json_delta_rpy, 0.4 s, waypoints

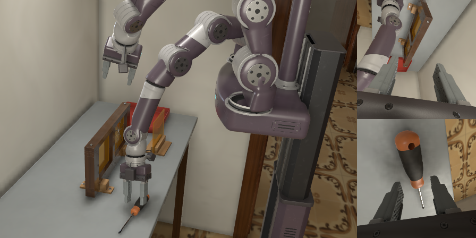R 376 124 48, -9 30 -95, -95 25 17, 48. L 437 146 491, 22 -43 -87, 97 9 20, 61. Base. Camera 168 1268 928, 7 -90 -44, -99 -11 8

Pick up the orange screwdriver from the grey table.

{"right": {"position": {"x": -2.2, "y": 7.6, "z": -23.4}, "rotation": {"roll": 0.2, "pitch": 0.0, "yaw": -0.2}, "grip": 0.49}, "left": {"position": {"x": 0.1, "y": -0.3, "z": 0.0}, "rotation": {"roll": 0.0, "pitch": 0.1, "yaw": 0.1}}, "base": {"forward": -0.5, "left": 0.1, "turn_left": 0.0}}
